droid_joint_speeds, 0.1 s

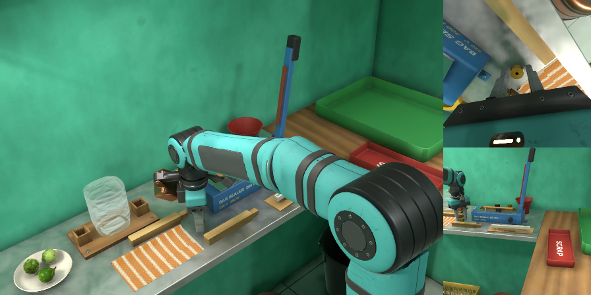R joints 26 0 111 0 69 -60, 579 -254 859, 0 0 -100, -56 83 0, 37. Camera 29 486 1656, 45 -72 -53, -87 -49 -7

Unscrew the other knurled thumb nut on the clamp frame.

[0.00, -0.05, -0.12, 0.00, 0.17, 0.00, 0.66]
